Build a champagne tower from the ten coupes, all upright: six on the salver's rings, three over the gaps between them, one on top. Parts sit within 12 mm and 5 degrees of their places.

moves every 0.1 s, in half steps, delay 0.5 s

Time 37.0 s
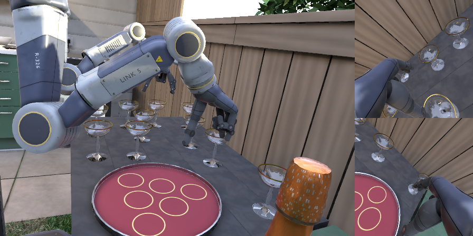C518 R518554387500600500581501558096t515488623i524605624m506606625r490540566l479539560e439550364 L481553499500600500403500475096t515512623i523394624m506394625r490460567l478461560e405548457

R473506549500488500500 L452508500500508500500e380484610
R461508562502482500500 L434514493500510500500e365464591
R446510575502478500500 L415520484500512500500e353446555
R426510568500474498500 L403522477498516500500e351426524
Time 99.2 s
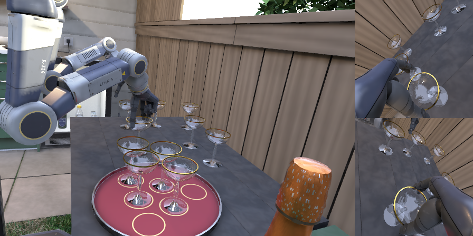C518 R474569454500600500536500593085t515497624i524600626m506596626r490540561l479540555e425552375 L452570528500600500401500486096t515512623i524395624m507394626r490460566l478461560e385552473

R551438443500526500500t500516502i499496501m500492500r499501499l500501499e557488515
R562462427500526500500
R568480419500526500500
R568490419500526500500r500501499
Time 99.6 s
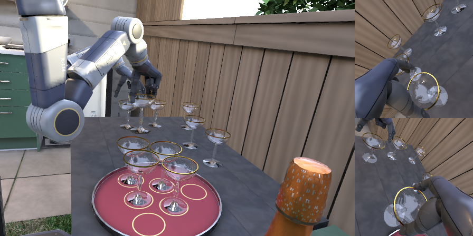C518 R476546452501600500554500584086t515496624i524600626m506595625r490541557l479541552e439551382 L452570528500600500401500486096t515512623i524395624m507394626r490460566l478461560e385552473

R570496420498526500500
R568498419498526500500
R558498417498526500500
R543496412500526500500
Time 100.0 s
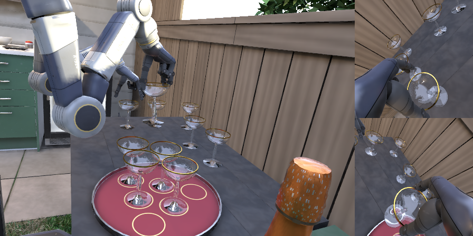C518 R489537437501600501570499572086t514496624i524600626m506595626r490542557l478542551e447549382 L452570528500600500401500486096t515512623i524395624m507394626r490460566l478461560e385552473

R513496407500526500500
R485496401500526498500
R469496398498526498500
R467496398498526500500
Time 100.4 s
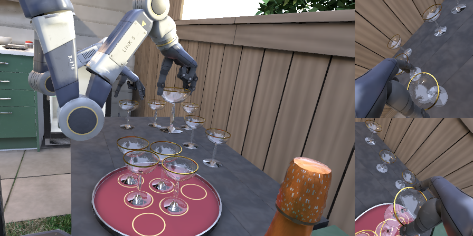C518 R504537417500600500584500555086t514496624i524600626m506595626r490542556l478542551e449549380 L452570528500600500401500486096t515512623i524395624m507394626r490460566l478461560e385552473

R467498398498526500500
R469504398498526500500
R471520404500526502500
R472540412500526502500
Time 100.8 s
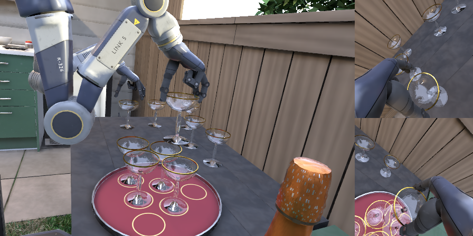C518 R502536396501600500593499537086t514497624i524600626m506595626r490542556l478542551e442551377 L452570528500600500401500486096t515512623i524395624m507394626r490460566l478461560e385552473

R479566435498526500500
R486588461498526500500
R493598484498524500500
R496598494498524500500
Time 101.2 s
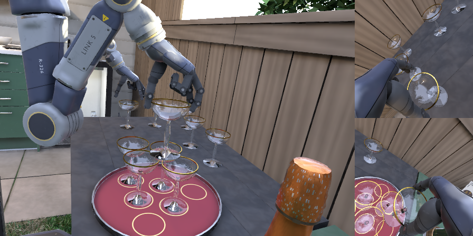C518 R496538377500600501598500520086t514497624i524600626m506595626r490542556l478542551e434552377 L452570528500600500401500486096t515512623i524395624m507394626r490460566l478461560e385552473

R498582500500520498500
R500558502500514498500
R500530502e477488511
Re491496510
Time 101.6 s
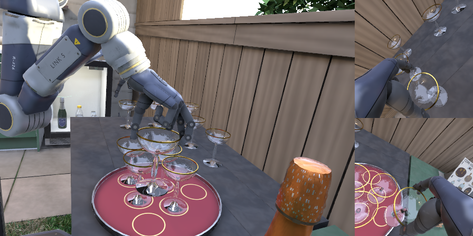C518 R493556367500600500600500501086t514497624i524600626m506595626r490542556l478542551e410550384 L452570528500600500401500486096t515512623i524395624m507394626r490460566l478461560e385552473

hold
R498498500500502500500
R498498500
hold
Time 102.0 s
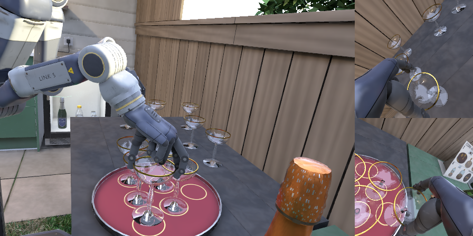C518 R493569366500600500599500490086t514497624i524600626m506595626r490542556l478542551e398546387 L452570528500600500401500486096t515512623i524395624m507394626r490460566l478461560e385552473

hold
hold
hold
hold
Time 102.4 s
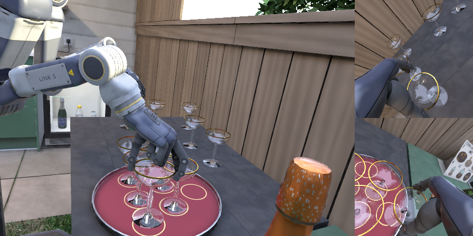C518 R493569367500600500599500489086t514497624i524600626m506595626r490542556l478542551e398546388 L452570528500600500401500486096t515512623i524395624m507394626r490460566l478461560e385552473

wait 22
R498500500
R500502502
R500508504502500498500
R498512504504500498500
R498516502504500498500
R498520500504500498500
R498522500506500498500
R498520500506500498500
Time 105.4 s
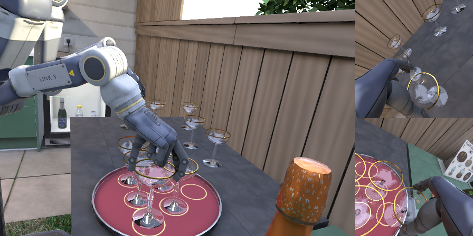C518 R493570367501600501599500489086t514497624i524600626m506595626r490542556l478542551e398546388 L452570528500600500401500486096t515512623i524395624m507394626r490460566l478461560e385552473

R498514500
R498508500
hold
hold
